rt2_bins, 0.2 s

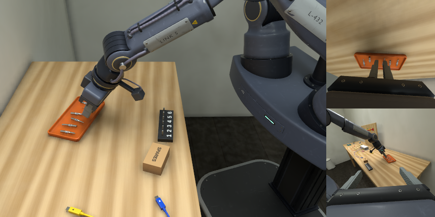R 267 -334 211, 77 58 -26, 60 -80 -2, 110. L 635 -116 44, 36 -30 -89, 63 78 -1, 13. Camera 675 530 554, -29 -73 -62, -94 34 3

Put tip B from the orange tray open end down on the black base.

0 128 128 128 128 128 128 0 148 121 123 105 100 116 225
